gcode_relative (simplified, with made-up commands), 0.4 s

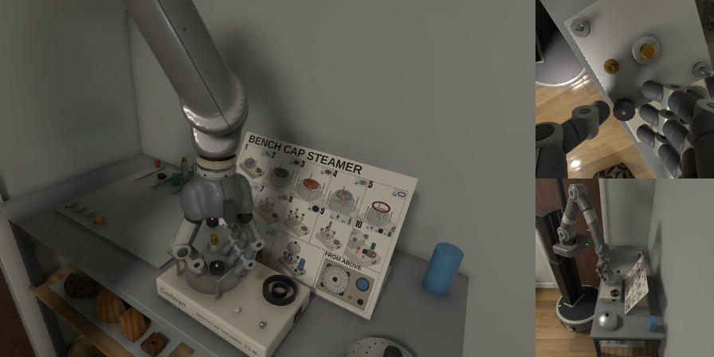R 472 -100 946, 0 0 -100, 99 -11 0, 35, tips 0 -30 176, 30 28 178, 0 28 178, -30 27 178. Base. Camera 282 -511 1342, 51 73 -45, 84 -54 7

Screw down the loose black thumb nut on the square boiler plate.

G91 G1 X0.5 Y0.2 Z-4.6 A0.2 B0.0 C12.5 S34.6
